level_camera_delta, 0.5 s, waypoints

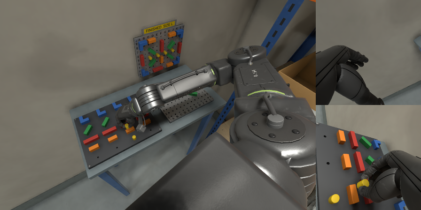R -119 520 294, 0 100 0, -97 0 25, 6, tips 13 30 104, 20 51 106, 4 46 105, -8 34 48, -18 34 44. L -426 272 107, 0 100 0, 62 0 -78, 81, tips 13 10 103, 18 -89 104, 3 -90 105, -11 -90 102, -24 -88 86. Base. Head -38 53. Camera 1481, 0 80 60, 100 0 0

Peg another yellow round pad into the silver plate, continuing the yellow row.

R596500591500500500494t501516494i498490496m500492496r500500500l501500500 L500500500500500500500 B500500500
